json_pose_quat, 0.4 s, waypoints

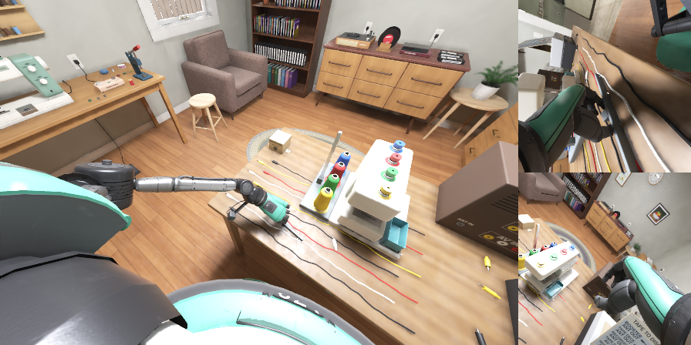R 315 -400 547, 14 0 -99, 99 0 14, 18, tips 15 24 124, 15 70 125, 7 43 74, -10 40 66, -21 39 59. L 404 63 15, 45 -20 -87, 41 91 0, 21, tips 14 -22 125, 15 -71 126, 6 -43 75, -10 -40 66, -21 -40 59. Base. Head 20 48. Camera 93 27 646, 60 23 -77, 34 -94 -2
{"right": {"position": [0.315, -0.400, 0.547], "rotation": [0.051, 0.707, 0.704, 0.048], "gripper": 0.018, "thumb": [0.015, 0.024, 0.124], "index": [0.015, 0.070, 0.125], "middle": [0.007, 0.043, 0.074], "ring": [-0.010, 0.040, 0.066], "little": [-0.021, 0.039, 0.059]}, "left": {"position": [0.404, 0.063, 0.015], "rotation": [0.248, 0.200, 0.946, -0.054], "gripper": 0.021, "thumb": [0.014, -0.022, 0.125], "index": [0.015, -0.071, 0.126], "middle": [0.006, -0.043, 0.075], "ring": [-0.010, -0.040, 0.066], "little": [-0.021, -0.040, 0.059]}, "base": [0.000, 0.000, 0.000], "head": [0.349, 0.838]}

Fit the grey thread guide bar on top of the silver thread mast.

{"right": {"position": [0.316, -0.400, 0.547], "index": [0.015, 0.069, 0.125], "little": [-0.021, 0.040, 0.058]}, "left": {"position": [0.401, 0.064, 0.015], "rotation": [0.249, 0.200, 0.946, -0.053], "gripper": 0.019, "thumb": [0.015, -0.025, 0.125], "index": [0.015, -0.069, 0.126], "ring": [-0.010, -0.040, 0.065]}, "base": [0.000, 0.000, -0.001]}
